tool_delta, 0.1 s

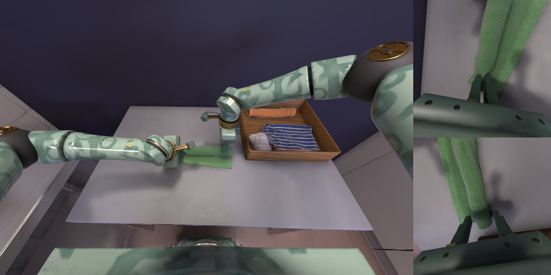R 72 476 333, -2 100 -6, 1 6 100, 48. L -112 505 317, 15 84 52, 0 52 -85, 8. Base. Head 0 52. Camera 1337, 0 79 62, 100 0 0

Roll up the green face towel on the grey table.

R500510499518500500502 L500500500500500500499 B500500500 E501500
